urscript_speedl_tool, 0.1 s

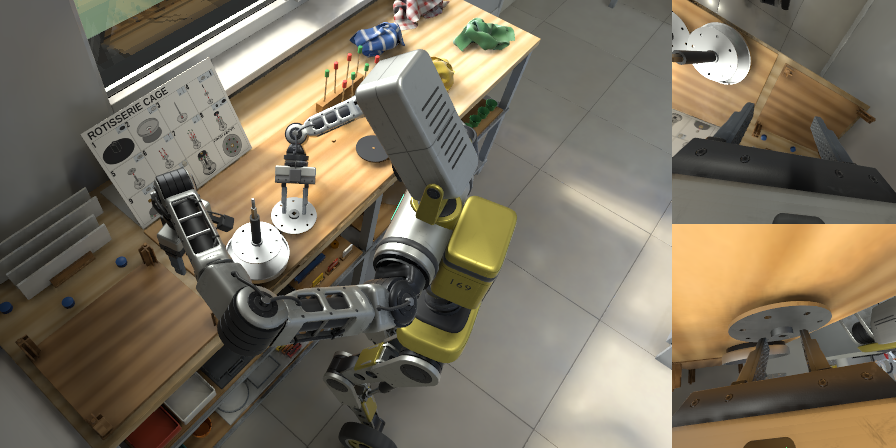R -35 1232 925, 0 64 -77, 100 0 0, 44. L -230 972 609, 0 100 0, -42 0 -91, 80. Base. Camera 1276, 5 81 58, 100 -7 0

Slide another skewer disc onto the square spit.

speedl(in_tool([0.000, -0.002, 0.005, 0.00, 0.00, 0.00]), a=5) # right
rq_move(153) # right
speedl(in_tool([0.000, 0.000, 0.000, 0.00, 0.00, 0.00]), a=5) # left
rq_move(70) # left
set_base([0.000, 0.000, 0.00])
